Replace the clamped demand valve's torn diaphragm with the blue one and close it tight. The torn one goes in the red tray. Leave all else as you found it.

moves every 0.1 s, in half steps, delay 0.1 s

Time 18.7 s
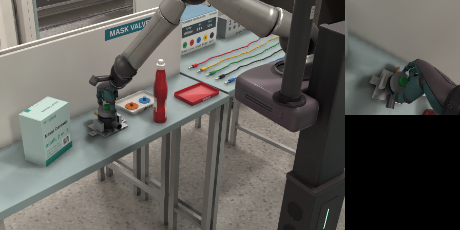C530 R448701615499600500460499592046t515505624i515587625m506544572r490540563l478539558e518582574

R506498494500640498500r500500502
R506498494500636500500m500500501
R506498494498626500500t500505500i500495500r500501502
R504498494498602500500t500501500
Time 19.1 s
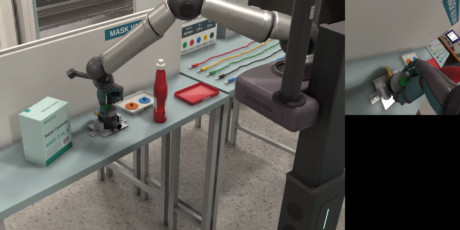C530 R449701615499600501535500594043t515506624i515586625m506543574r490540565l479539559e512596576

R504496496498572500500t500499500i500495500
R504496498498528500500t500501500i500499500
R504498496500488500500t501510500i501491500m500500499r500500498l500500499
R504498498500444500500t501519499i501483498m500500497r500500497l500500497
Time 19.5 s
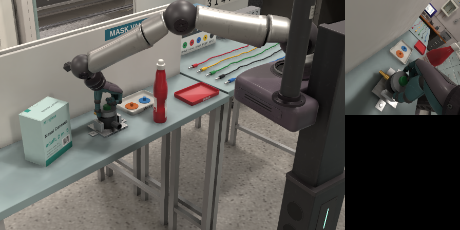C530 R449701615500600500557500582040t515508624i515583626m506543574r490541566l479539559e511603579

R502496498500412500500t501523498i502478497
R502496498500386500500m500500497r500500497l501501497e526404474
R502496498500372500500t500523497i502477496m500500497r500500497
R504496498502364500500m500500497l501501498
